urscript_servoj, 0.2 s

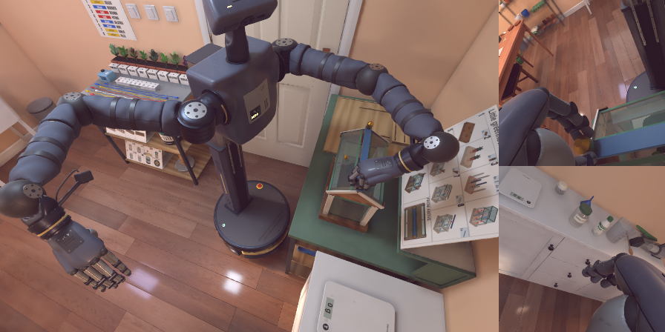R joints 75 145 -73 105 127 -66 -42, 160 -621 358, 0 0 -100, 100 0 0, 96, tips 15 -12 123, 21 106 124, 4 106 125, -13 107 122, -28 104 102. L joints 91 5 -88 50 127 -102 -96, 529 -9 285, -5 4 -100, 83 56 -2, 15, tips 14 -31 124, 23 -60 125, 7 -63 126, -10 -43 56, -22 -42 51. Torso joints 773. Base. Camera 560 -512 913, -44 43 -79, 77 64 -8
servoj([1.3093, 2.5220, -1.2794, 1.8283, 2.2249, -1.1439, -0.7313]) # right
rq_move(0) # right
set_thumb([0.015, -0.012, 0.123]) # right
set_index([0.021, 0.106, 0.124]) # right
set_middle([0.004, 0.106, 0.125]) # right
set_ring([-0.013, 0.107, 0.122]) # right
set_little([-0.028, 0.104, 0.102]) # right
servoj([1.5933, 0.0857, -1.5302, 0.8650, 2.2184, -1.7798, -1.6669]) # left
rq_move(214) # left
set_thumb([0.014, -0.031, 0.124]) # left
set_index([0.023, -0.060, 0.125]) # left
set_middle([0.007, -0.063, 0.126]) # left
set_ring([-0.010, -0.043, 0.056]) # left
set_little([-0.022, -0.042, 0.051]) # left
set_torso([0.773])
set_base([0.000, 0.000, 0.0000])

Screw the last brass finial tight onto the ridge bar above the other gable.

servoj([1.5934, 0.0848, -1.5308, 0.8647, 2.2173, -1.7792, -1.6668]) # left
rq_move(218) # left
set_index([0.023, -0.061, 0.125]) # left
set_middle([0.007, -0.063, 0.125]) # left
set_ring([-0.010, -0.043, 0.055]) # left
set_base([0.000, 0.000, -0.0001])
